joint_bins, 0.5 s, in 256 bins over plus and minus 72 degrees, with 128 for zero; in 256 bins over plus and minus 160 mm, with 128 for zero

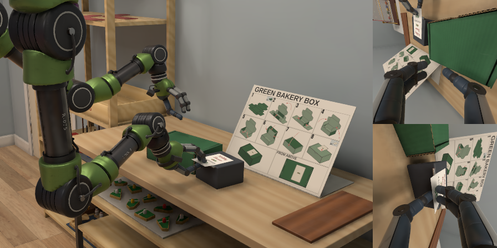R joints -18 -3 114 -12 -85 23, 595 -132 80, 92 -11 -38, 37 -4 93, 2, tips 0 -10 145, 12 10 147, -12 9 147. L joints 0 41 74 8 -107 -82, 719 107 173, 16 -74 -66, 2 67 -75, 29, tips 0 24 145, 12 -22 146, -12 -23 147. Torso joints 581. Base. Camera -336 -1170 614, 62 73 -28, 77 -64 1

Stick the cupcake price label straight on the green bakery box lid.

128 129 130 128 125 127 0 128 142 120 128 117 122 128 117 122 128 128 128 128 128 128 58 128 128 128 128 128 128 128 128 128 128 128 128 128
